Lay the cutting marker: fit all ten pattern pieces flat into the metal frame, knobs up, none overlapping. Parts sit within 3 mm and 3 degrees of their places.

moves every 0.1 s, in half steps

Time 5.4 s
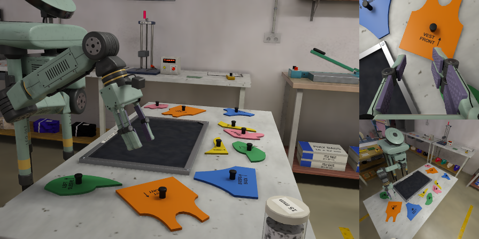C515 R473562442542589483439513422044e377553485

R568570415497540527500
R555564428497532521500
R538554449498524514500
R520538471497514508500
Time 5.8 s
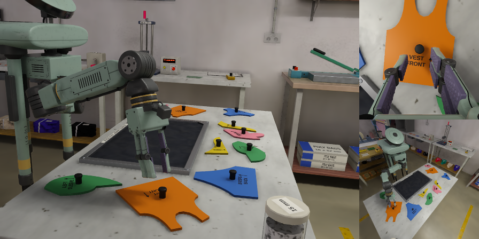C515 R484575427522594475422502437039e398550486

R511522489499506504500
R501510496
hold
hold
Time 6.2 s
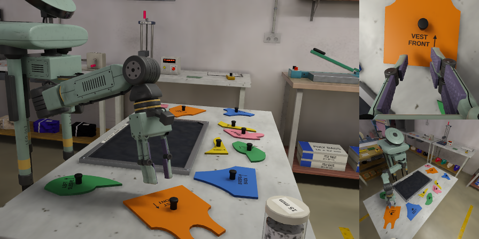C515 R486578426520595474421500439039e401550486

hold
R503498496500502498500
R508494487498504498500
R517490474496506499500
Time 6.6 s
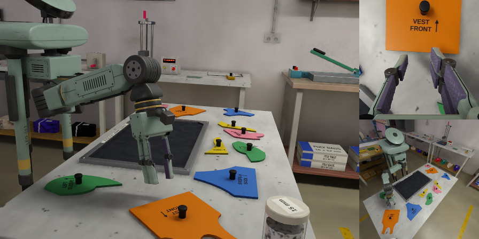C515 R486577424520594473420500440039e402550486

R525488462494508497500
R529494456493510495500
R527500456493510495500
R519506471
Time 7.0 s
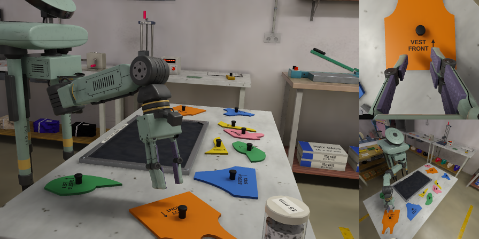C515 R492576415521593468416501446039e412548489

R512508482496504499500
R503508492
hold
R500502500
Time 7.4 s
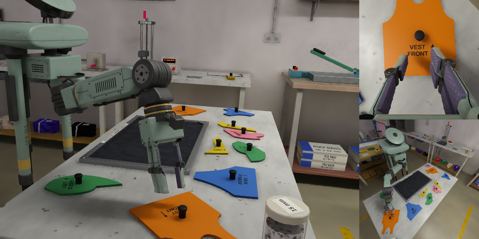C515 R493578413521592467415500447039e415549490

hold
hold
hold
B502498500
B510491500
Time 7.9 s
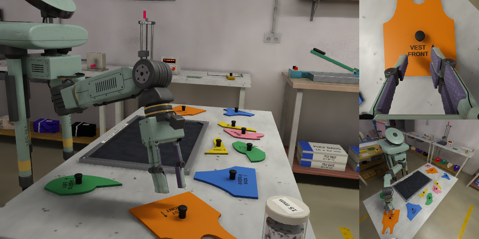C515 R493577413521592467415500447039e415549489

B518483500
B521480500
B515485500
hold
